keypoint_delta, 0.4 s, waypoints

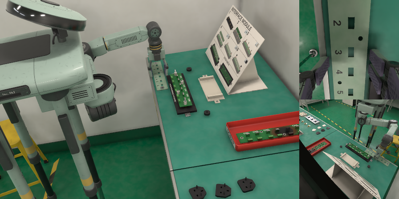R -56 922 1477, 0 100 0, 99 0 11, 66. Base. Camera 939, -7 59 80, 99 11 0

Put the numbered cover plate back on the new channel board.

R500500500519500502481500498 B500500500
